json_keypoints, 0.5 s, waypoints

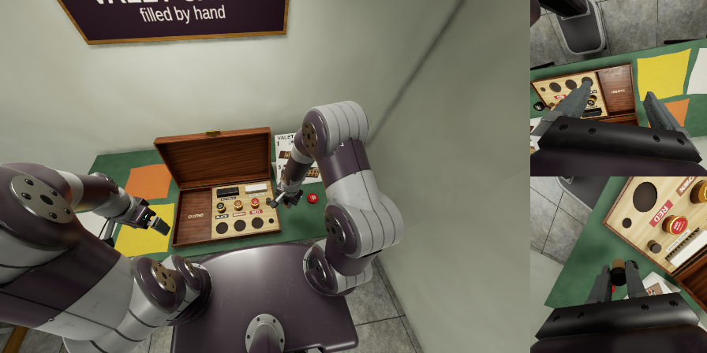R 339 -150 983, 5 -2 -100, 67 74 2, 27. L 250 321 1125, 1 1 -100, 34 94 1, 94. Base. Head -8 55. Camera 13 -10 1672, 57 -8 -82, -14 -99 0
{"right": {"points": [333.8, -147.7, 1103.0, 323.6, -167.4, 982.8, 355.1, -132.7, 983.5]}, "left": {"points": [249.2, 320.3, 1245.1, 269.5, 374.7, 1125.6, 230.5, 267.6, 1124.6]}, "base": [0.0, 0.0, 0.000], "head": [-0.140, 0.960]}

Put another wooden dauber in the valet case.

{"right": {"points": [321.1, -83.6, 1042.6, 310.1, -101.4, 922.5, 334.9, -66.0, 922.7]}, "left": {"points": [249.2, 319.9, 1245.2, 269.4, 374.1, 1125.6, 230.4, 267.0, 1124.8]}, "base": [0.2, -0.2, 0.000]}
